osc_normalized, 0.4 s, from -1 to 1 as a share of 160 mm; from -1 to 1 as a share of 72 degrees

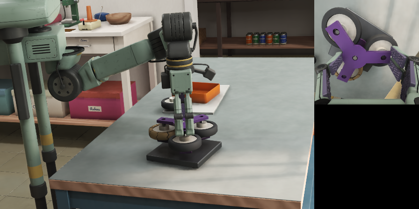R 552 -454 92, 0 0 -100, -7 -100 0, 94. Base. Camera 426 -1685 543, 5 95 -30, 99 -7 -7

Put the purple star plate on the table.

[0.089, 0.129, 0.154, 0.004, 0.005, -0.030, -0.39, 0.000, 0.000, 0.000]
